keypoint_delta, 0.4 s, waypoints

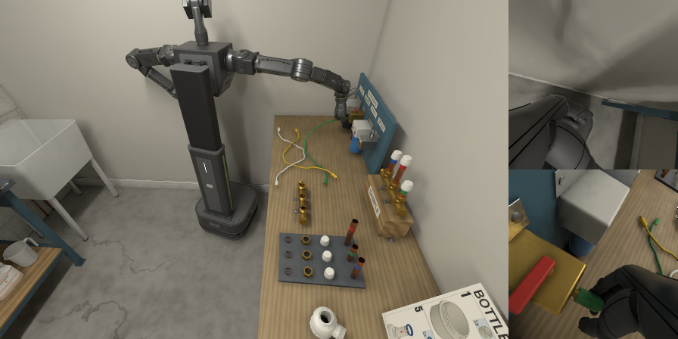R 495 734 1258, 26 87 43, -17 48 -86, 10, tips 12 28 104, 20 52 106, 5 50 105, -8 33 56, -18 33 50. L -394 756 1507, 86 28 -42, 3 -86 -51, 81, tips 13 10 103, 18 -89 104, 3 -90 105, -11 -90 102, -24 -88 86. Base. Camera 1723, -3 66 75, 100 5 0

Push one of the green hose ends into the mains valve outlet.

R500500500498504492502495510t500507500i499500500m500493500r500500500l500500500 L500500500 B500500500
